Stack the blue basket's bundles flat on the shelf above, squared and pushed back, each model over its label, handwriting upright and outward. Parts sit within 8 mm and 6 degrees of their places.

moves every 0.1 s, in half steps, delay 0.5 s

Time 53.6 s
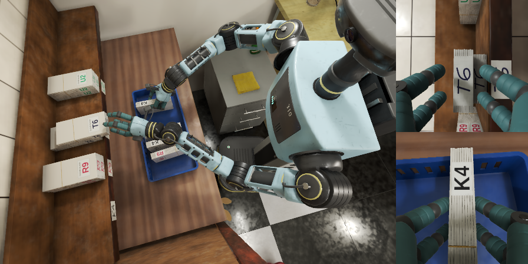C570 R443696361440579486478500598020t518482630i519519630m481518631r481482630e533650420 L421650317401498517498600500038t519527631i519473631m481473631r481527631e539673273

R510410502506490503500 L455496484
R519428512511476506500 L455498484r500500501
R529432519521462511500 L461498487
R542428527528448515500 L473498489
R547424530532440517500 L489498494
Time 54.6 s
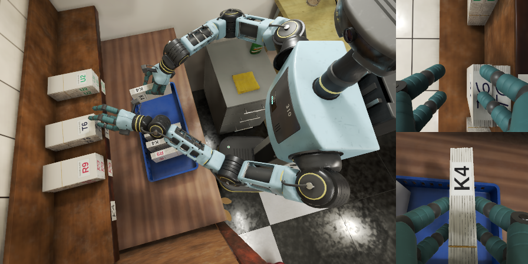C570 R447664364438577482458487590020t518482630i519519630m481518631r481482630e535637429 L409645319401500516500600500038t519527631i519473631m481473631r481527631e530665276

R545424519535432520500 L613488539446486545500e556542481
R540426517536432518500 L613492545431484558500e549536476
R538428514536432518500 L613492548424482565500e537528466
R538430511536432518500 L614494549420482569500
R535432508535432520500 L616492551418482571500
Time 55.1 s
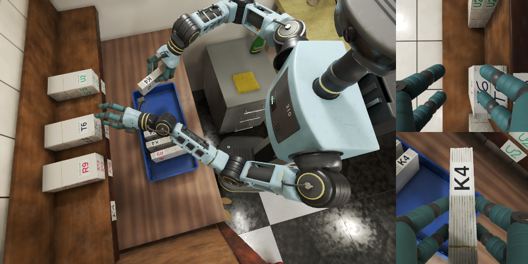C570 R457649370439574471427462557020t518482630i519519630m481518631r481482630e544628437 L419643322401496515496600494038t519527631i519473631m481473631r481527631e537671275

R535434503535432520500 L616492548418482571500
R532434503535432520500 L616492548418482571500
R531436498535432520500 L614494546418482571500
R530438497535432520500 L614494546418482571500
R529440493535432520500 L613492545415482571500
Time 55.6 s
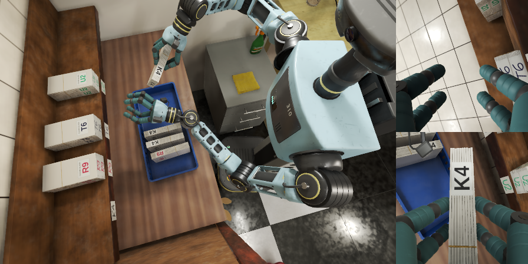C570 R465635373445575463418443508020t518482630i519519630m481518631r481482630e549622440 L441641331407466513464577448038t519527631i519473631m481473631r481527631e545677269

R527442491536432518500 L613490545417482569500
R526444490535434520500e461480482 L607490545420482569500
R523448489533438518500 L600488543426482564500
R519458491525450515500 L573482544440486553500
R514470492518466511500 L544472541456490538500
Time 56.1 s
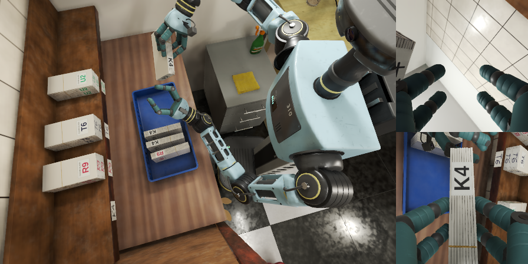C570 R471623374453577457434437458020t518482630i519519630m481518631r481482630e546620439 L464639341427438530451516415038t519527631i519473631m481473631r481527631e544677258

R510482496510482505500t500521491i500466481m500466481 L519474535475496523500
R506492497506492503500 L503478524
L500488511
L500492503
hold
